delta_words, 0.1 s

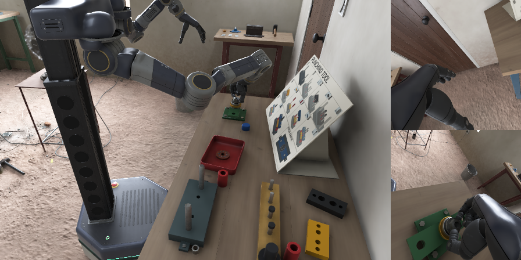R 182 536 1036, 0 100 -1, -36 1 93, 10, tips 17 28 106, 18 63 108, 7 44 73, -10 41 65, -21 39 59. L -16 373 1383, 0 100 0, -99 0 -16, 96, tips 15 12 123, 21 -106 124, 4 -106 125, -13 -107 122, -28 -104 102. Base. Camera 1425, 0 55 83, 100 0 0

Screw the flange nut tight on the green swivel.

R right 1 down 1 near 3 tipaway 1 cw 25 close 10t502521490i504481488m500500497r500500498l501500497 L near 1 tipaway 0 B500500500
